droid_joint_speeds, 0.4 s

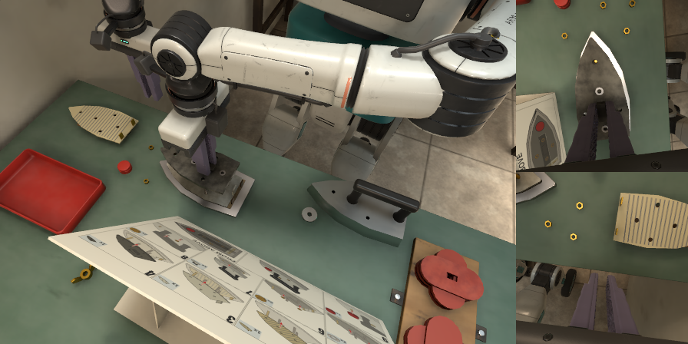R joints 111 83 -119 128 -92 83 37, 330 -351 54, 0 0 -100, 13 -99 0, 13. L joints 95 -9 -96 69 -83 85 -5, 437 -114 85, 0 0 -100, -99 -13 0, 14. Torso joints 316. Base. Camera 666 118 580, -46 -24 -86, -52 85 4

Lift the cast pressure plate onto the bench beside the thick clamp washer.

[0.00, 0.00, 0.00, 0.00, 0.00, 0.00, 0.01, 0.90, 0.03, 0.15, 0.02, 0.17, 0.01, 0.01, 0.02, 1.00, 0.000, 0.000, 0.000, 0.000]
